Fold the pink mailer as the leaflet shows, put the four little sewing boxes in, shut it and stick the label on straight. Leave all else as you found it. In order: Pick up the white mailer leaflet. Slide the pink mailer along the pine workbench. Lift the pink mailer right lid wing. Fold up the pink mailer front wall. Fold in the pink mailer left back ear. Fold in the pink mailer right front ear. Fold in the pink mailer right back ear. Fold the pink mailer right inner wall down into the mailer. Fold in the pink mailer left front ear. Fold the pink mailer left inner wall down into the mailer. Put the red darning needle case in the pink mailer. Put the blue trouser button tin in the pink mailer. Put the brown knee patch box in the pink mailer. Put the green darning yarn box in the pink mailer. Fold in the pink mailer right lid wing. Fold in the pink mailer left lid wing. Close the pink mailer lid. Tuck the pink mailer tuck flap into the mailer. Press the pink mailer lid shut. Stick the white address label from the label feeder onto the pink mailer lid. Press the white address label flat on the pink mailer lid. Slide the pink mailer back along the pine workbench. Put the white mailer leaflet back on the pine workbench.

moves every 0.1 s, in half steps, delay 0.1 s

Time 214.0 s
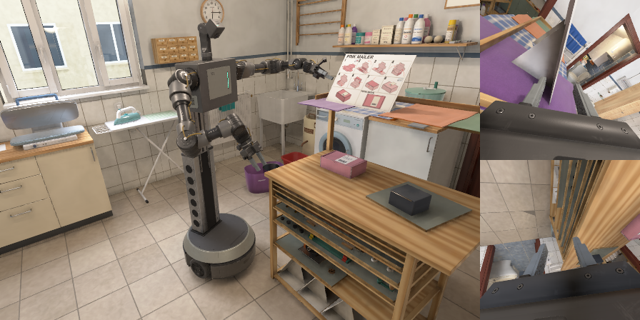C523 R523651572550584479559485579050e437610559 L642559698540520410425450456054e565552799

hold
hold
hold
hold
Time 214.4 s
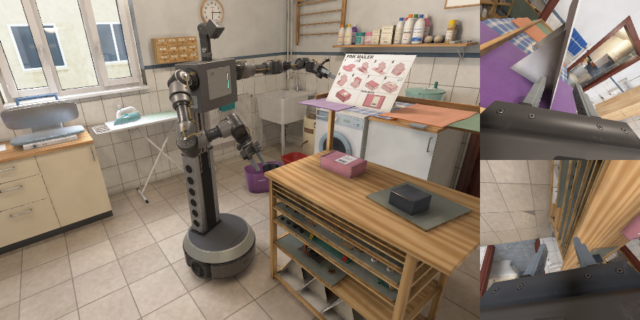C523 R522651573550584479559484579050e437609559 L643559698540520411426450455054e565552799

hold
L502502496
hold
hold
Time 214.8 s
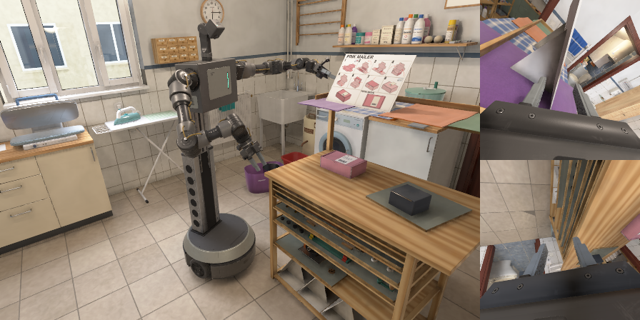C523 R523651572550584479559484579050e437609559 L643559697540520411426450455054e565552798

hold
hold
hold
L514506473500500500496
